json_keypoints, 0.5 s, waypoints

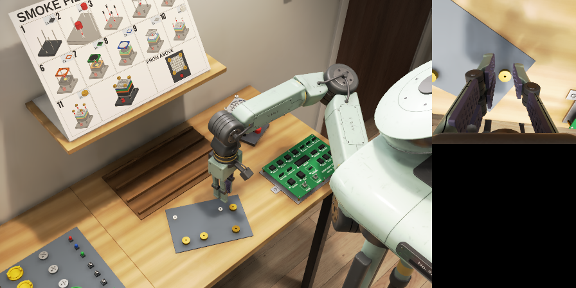R 547 152 66, 0 -1 -100, 20 -98 1, 23. Base. Camera -129 732 1164, 54 -44 -71, -62 -78 1
{"arm": {"points": [547.5, 152.3, 186.0, 543.2, 172.7, 65.9, 551.7, 130.6, 66.1]}, "base": [0.0, 0.0, 0.000]}

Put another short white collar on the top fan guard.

{"arm": {"points": [537.6, 173.5, 175.3, 532.5, 194.4, 55.4, 543.3, 152.8, 55.3]}}
